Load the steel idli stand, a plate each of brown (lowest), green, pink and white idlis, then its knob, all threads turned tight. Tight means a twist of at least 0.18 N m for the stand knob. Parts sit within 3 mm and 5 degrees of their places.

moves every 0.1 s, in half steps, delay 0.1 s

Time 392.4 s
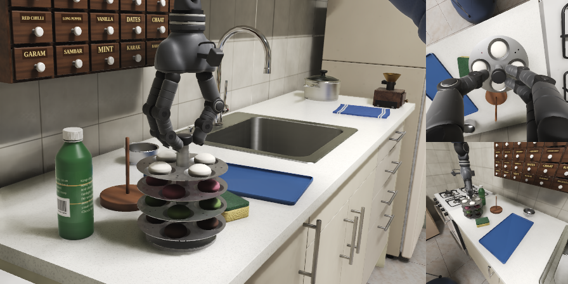C515 R492551457500600499427500432032t500472676i515527678m485527678e554438543

R500496500500404500500e503496500
R500496497500404500500
R500496497500404500500e501494496
R500496497499402501500
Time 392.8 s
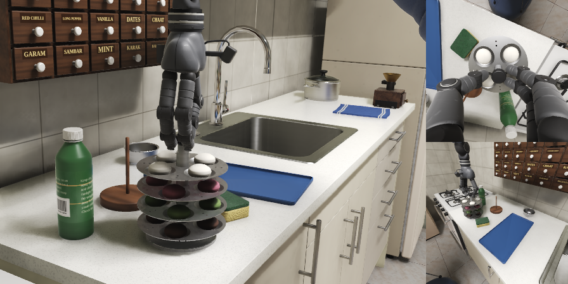C515 R492551457501600499488499401033t500471676i515527678m485527678e555436542

R500496497499400501500e503494497
R498496496500398503500
R498496496501398501500e501492493
R501496496500400500500
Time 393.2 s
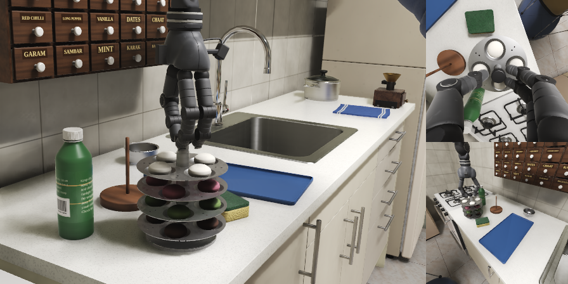C515 R491550457500600499557499418034t500471676i515527678m485527678e556433541

R501496496500400500500
R501494496499398501500e504488493
R501496496499398501500
R501496496499398501500e503492494
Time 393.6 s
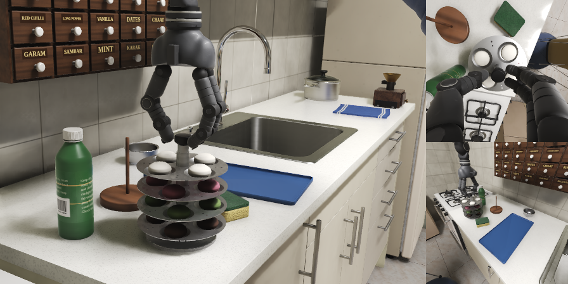C515 R491550456501600499597499477034t500471676i515527678m485527678e557430538

R503496494501398501500
R503496494501398501500e504490493
R503494494500400500500
R504496496500420500500
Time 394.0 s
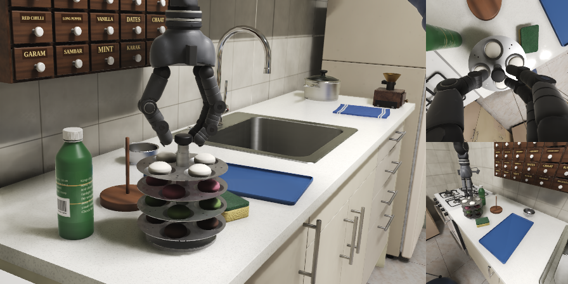C515 R491550456500600500588500548034t500471676i515527678m485527678e557426535

R503496497499460501500
hold
R501498499500500500500
R503498497
